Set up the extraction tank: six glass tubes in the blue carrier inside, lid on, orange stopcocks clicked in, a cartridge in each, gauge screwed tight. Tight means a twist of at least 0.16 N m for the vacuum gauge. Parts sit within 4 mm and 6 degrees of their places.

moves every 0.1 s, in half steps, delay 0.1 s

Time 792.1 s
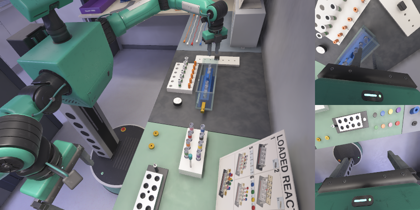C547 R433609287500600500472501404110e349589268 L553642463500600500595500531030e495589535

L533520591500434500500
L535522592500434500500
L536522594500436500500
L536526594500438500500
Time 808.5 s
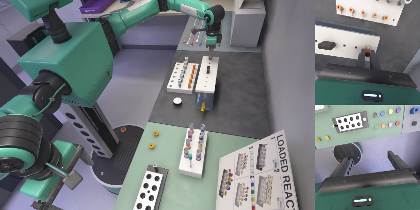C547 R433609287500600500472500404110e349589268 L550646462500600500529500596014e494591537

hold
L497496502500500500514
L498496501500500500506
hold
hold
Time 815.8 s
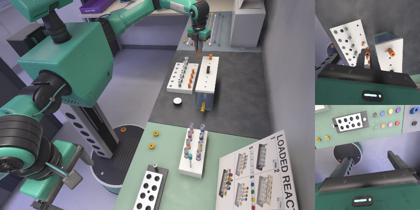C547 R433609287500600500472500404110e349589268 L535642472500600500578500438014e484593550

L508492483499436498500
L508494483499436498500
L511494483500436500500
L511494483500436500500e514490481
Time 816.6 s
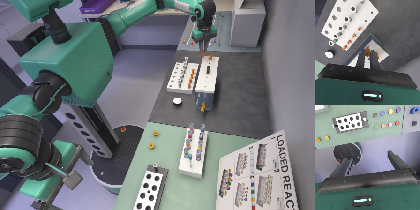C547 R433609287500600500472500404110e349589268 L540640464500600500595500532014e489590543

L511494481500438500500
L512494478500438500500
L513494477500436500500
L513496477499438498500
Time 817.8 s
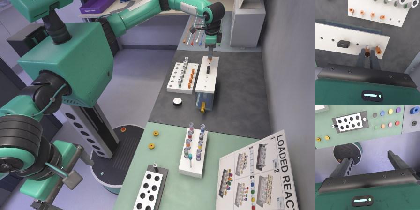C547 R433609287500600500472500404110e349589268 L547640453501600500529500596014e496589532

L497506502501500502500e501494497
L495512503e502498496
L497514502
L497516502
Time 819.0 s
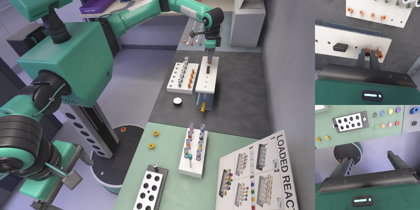C547 R433609287500600500472501404110e349589268 L547645453500600500529500596014e496590532

hold
L497502502
L498496501
hold
L497496502500500500500
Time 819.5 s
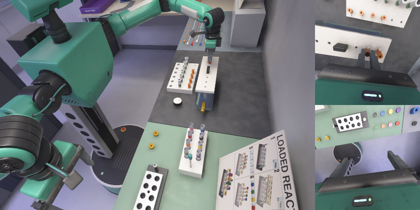C547 R433609287500600500472500404110e349589268 L547645453499600500529500596014e496590532

hold
L497496502500500500514
L498496501500500500506
hold
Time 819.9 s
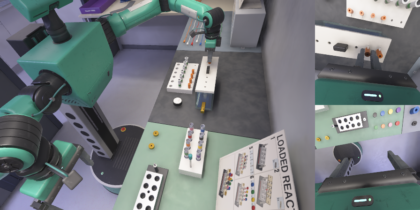C547 R433609287500600500472500404110e349589268 L547645453500600500529500596027e496590532

hold
hold
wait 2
L497498502500500500480
hold
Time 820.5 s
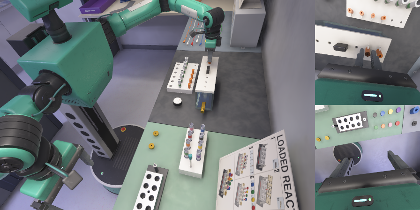C547 R433609287500600500472500404110e349589268 L547645453499600500529500596014e496590532

L499498503
hold
hold
L498488501
L498478501
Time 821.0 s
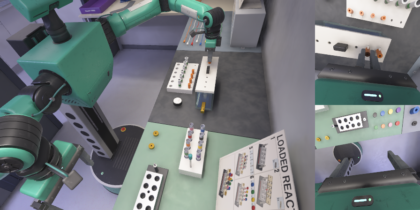C547 R433609287500600500472500404110e349589268 L547644453499600500529500596014e496590532

L498474501
L497478502
L498486504
L499494503
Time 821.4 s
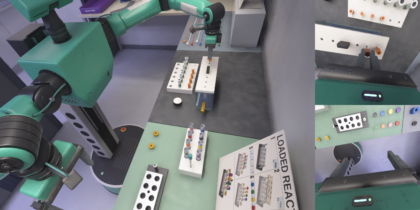C547 R433609287500600500472501404110e349589268 L547640453500600500529500596014e496588532

hold
hold
L498506501
L496514501
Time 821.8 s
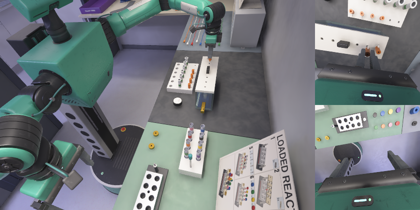C547 R433609287500600500472501404110e349589268 L547640453500600500529500596014e496588532

L497516502499500498500
L497516502
L497516502
L498514501
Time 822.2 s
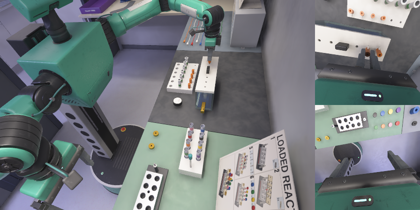C547 R433609287500600500472500404110e349589268 L547644453500600499529500596014e496590533

L499512503
L499510503
L498510501
hold
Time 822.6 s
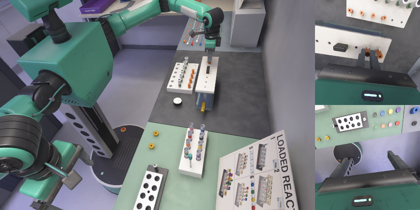C547 R433609287500600500472501404110e349589268 L547645453500600499529501596014e496591533

hold
L498502501
L498496501
hold
hold
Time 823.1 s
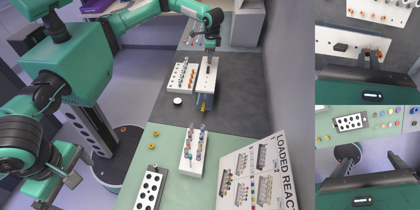C547 R433609287500600500472501404110e349589268 L547645453500600500529500596014e496591532

hold
L497496502500500500514
L497496502500500500506
L498496501
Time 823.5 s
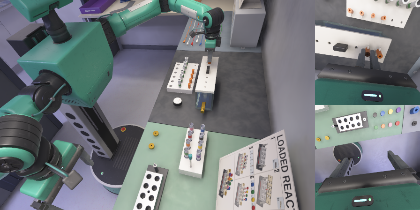C547 R433609287500600500472500404110e349589268 L547645453500600500529500596028e496591532

hold
hold
hold
hold
L498482504
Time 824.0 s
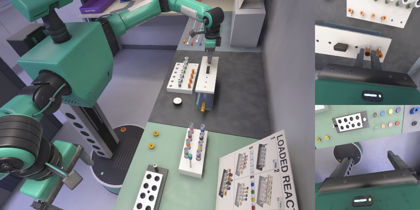C547 R433609287500600500472501404110e349589268 L547645453500600500529500596020e496591532

L496468505500504500500
L491460508500524500500
L486462512500544500500e494486506
L482474517500556500500e490488514
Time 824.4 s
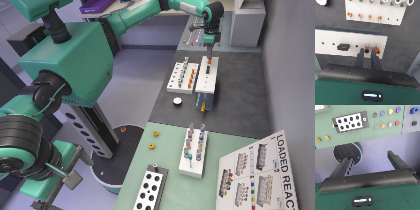C547 R433609287500600500472501404110e349589268 L546638454500600500541500591020e496589533

L477488520500562500506
L477500520500564500500
L482506519500564500500
L482510517500564500500
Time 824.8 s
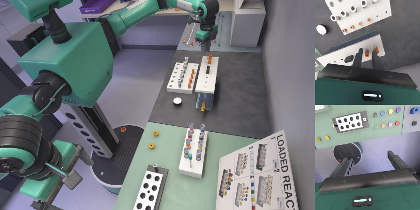C547 R433609287500600500472501404110e349589268 L541636458500600500582500557026e492588538

L483512514500564500500
L483512514500564500500
L486512514500562500500e492504513
L486512514500562500500e492504513
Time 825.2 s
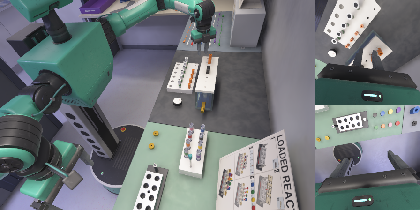C547 R433609287500600500472500404110e349589268 L538640461500600500599500512026e490590542

L484512513500564500500e492506513
L484514513500564500500
L487512513500564500500
L486512512500564500500
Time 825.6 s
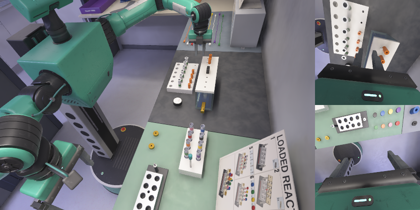C547 R433609287500600500472501404110e349589268 L535642463501600500595499469026e488592544

L484514513500564500500
L486514514500564500500
L486514512500564500500
L486516512500564500500e492506510
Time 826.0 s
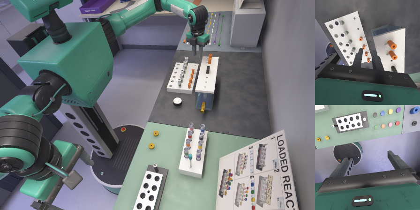C547 R433609287500600500472501404110e349589268 L532646466501600500568499427026e486594547

L486516512501564502500e492500510
L488518510501564502500
L488520510500564500500
L489524512500564500500
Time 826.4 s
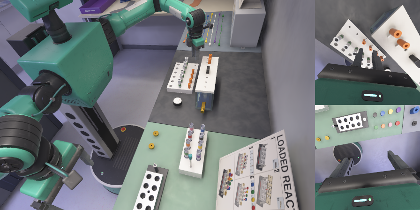C547 R433609287500600500472500404110e349589268 L530650468500600500525500403026e484595550

L489526512500562500500
L489534509500558500500
L490540507500550500500
L493538504500530500500
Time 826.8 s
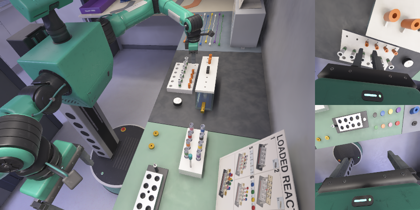C547 R433609287500600500472500404110e349589268 L528658470501600500475500403026e482599552

L495532503
L498520504
hold
hold
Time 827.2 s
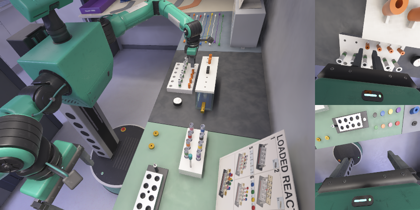C547 R433609287500600500472500404110e349589268 L527663471500600500471500404026e482601553

hold
L497512499
L497528499e503502498
L498540501
L498542501
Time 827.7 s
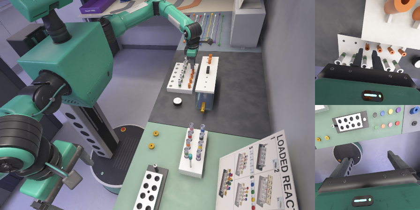C547 R433609287500600500472501404110e349589268 L527666470500600500471500404026e482601552

L498534501
L497522502498500501474
L498510501
hold
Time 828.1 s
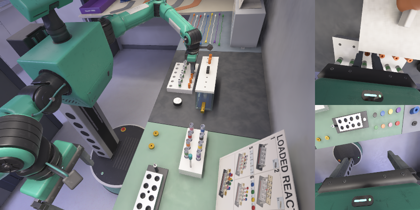C547 R433609287500600500472500404110e349589268 L527674470500600500471500404014e483604552

hold
L498500501
L498486501
L498466501
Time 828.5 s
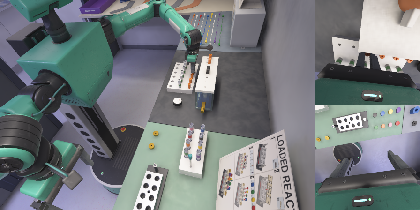C547 R433609287500600500472500404110e349589268 L527674470500600499471499404014e483604552

L498436501
L498414501500498500500
L499412498500488500500
L504424495500474500500e508472490
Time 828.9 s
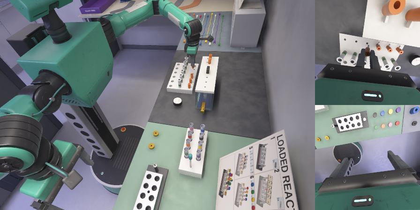C547 R433609287500600500472500404110e349589268 L527659470500600499473499404014e482600553

L506446491500456500500e512474485
L505462489500442500500
L508472490500436500500
L509476489500436500500
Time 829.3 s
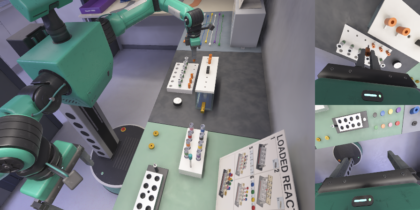C547 R433609287500600500472500404110e349589268 L529648468500600499509499400014e483595551

L507480488500436500500
L507484486500436500500
L509486485500438500500
L510486486500438500500e514490481
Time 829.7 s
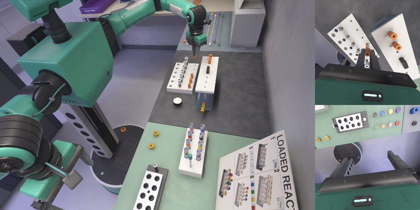C547 R433609287500600500472500404110e349589268 L531644465500600500556500417014e486594548

L508488487499436498500e511484483
L507490486499436498500
L509490485500436500500
L509492485500436500500
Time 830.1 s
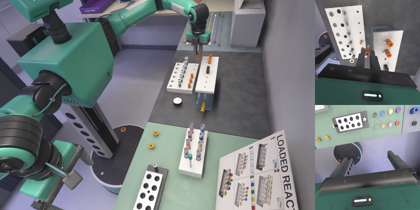C547 R433609287500600500472500404110e349589268 L533642461500600500588499453014e488591545

L512492485500436500500
L512492485500436500500
L509494485500436500500
L509494485499436498500
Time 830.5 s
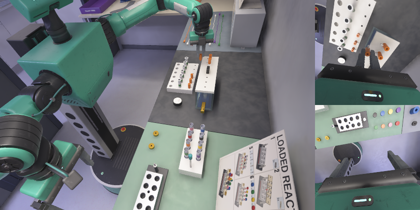C547 R433609287500600500472500404110e349589268 L536640458500600500600500501014e491591541

L511494483499436498500e511488481
L511494483500436500500
L511494483500436500500
L511494481500436500500
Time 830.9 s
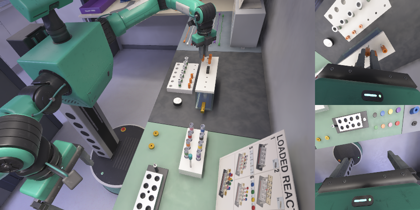C547 R433609287500600500472500404110e349589268 L538639453500600500587500549014e493589537

L514494481500436500500
L513494480499438498500
L515496478499438498500
L515498476500442500500
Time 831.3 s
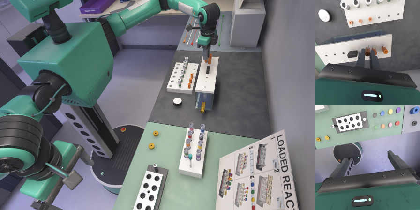C547 R433609287500600500472500404110e349589268 L542638448501600500548500587014e497588530

L511504481500460500500e513492472
L507508488500478500500
L503504498500490500500
hold
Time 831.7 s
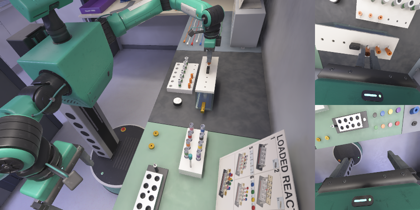C547 R433609287500600500472501404110e349589268 L544640444500600500529500596014e498587527

hold
hold
L498500501
hold
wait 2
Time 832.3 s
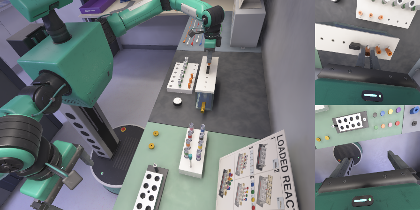C547 R433609287500600500472501404110e349589268 L545640444500600500529500596014e499587527

L497500502
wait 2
L499498503
L499502503
L497508502
L497514502499498498500
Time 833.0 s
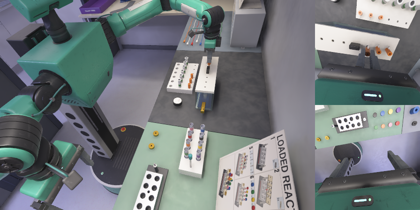C547 R433609287500600500472501404110e349589268 L544641445500600500529500596014e499587527

L498516504
L498514504
L498514501
L498514501
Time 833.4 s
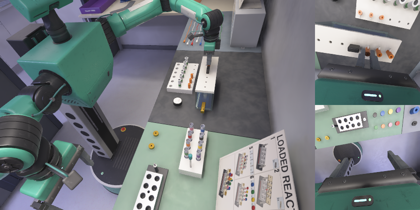C547 R433609287500600500472501404110e349589268 L544644445501600499528500596014e499589527

L499512503
L498510504
L497510502
hold
